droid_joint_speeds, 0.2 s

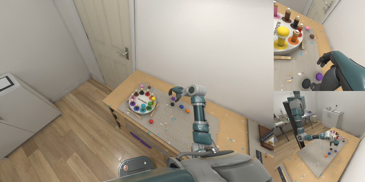R joints 4 26 22 99 41 -78 -26, 490 -385 104, 0 1 -100, 98 19 0, 55, tips 15 11 124, 24 82 126, 6 82 126, -10 40 64, -22 40 58. Torso joints 861. Base. Camera 128 -19 716, 62 -11 -78, -19 -98 0

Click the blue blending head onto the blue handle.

[-0.32, -0.02, 0.46, -0.09, 0.01, 0.18, -0.07, 0.42, 0.000, 0.000, 0.000, 0.000, 0.000, 0.000, 0.000, 0.000, 0.000, 0.000, 0.000, 0.005, 0.000, 0.000, 0.000, 0.000, 0.000, 0.000, 0.00]
